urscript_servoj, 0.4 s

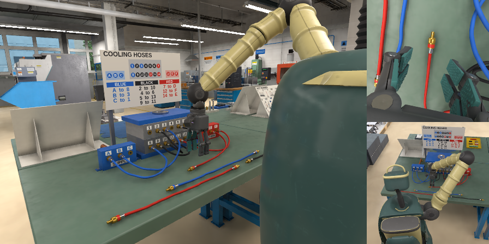R joints 157 37 13 129 -56 -47 -30, 557 -281 85, 1 3 -100, 96 -28 0, 64. Torso joints 548. Base. Camera 73 458 391, 59 -78 -21, -80 -59 -3
servoj([2.7399, 0.6414, 0.2319, 2.2586, -0.9719, -0.8168, -0.5291])
rq_move(110)
set_torso([0.548])
set_base([0.000, 0.000, 0.0000])

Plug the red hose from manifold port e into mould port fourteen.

servoj([2.6907, 0.6490, 0.2331, 2.2613, -1.0144, -0.7836, -0.5897])
set_base([0.000, 0.000, 0.0002])
